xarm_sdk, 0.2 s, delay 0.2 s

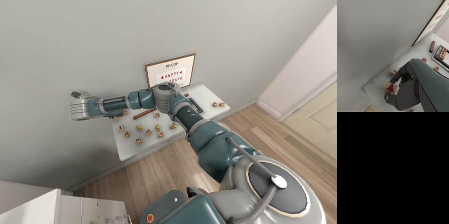R 612 27 888, 25 8 -96, 33 -94 1, 11, tips 15 28 124, 15 63 126, 6 44 71, -10 40 64, -21 39 57. Camera 122 -39 1383, 56 -32 -77, -49 -87 0
arm.set_servo_cartesian([612.4, 26.9, 887.7, 179.3, -15.3, 19.6])
arm.set_gripper_position(94)
arm.move_thumb(15.0, 27.9, 124.4)
arm.move_index(15.1, 63.2, 125.6)
arm.move_middle(6.2, 43.9, 71.4)
arm.move_ring(-10.1, 40.2, 63.6)
arm.move_little(-21.2, 39.3, 57.2)

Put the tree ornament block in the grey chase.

arm.set_servo_cartesian([604.1, -7.5, 914.6, 179.3, -15.0, 24.8])
arm.set_gripper_position(0)
arm.move_thumb(15.9, 40.4, 121.6)
arm.move_index(16.8, 51.7, 122.6)
arm.move_middle(6.3, 44.0, 66.7)
arm.move_ring(-10.0, 40.7, 58.8)
arm.move_little(-20.7, 40.0, 54.4)
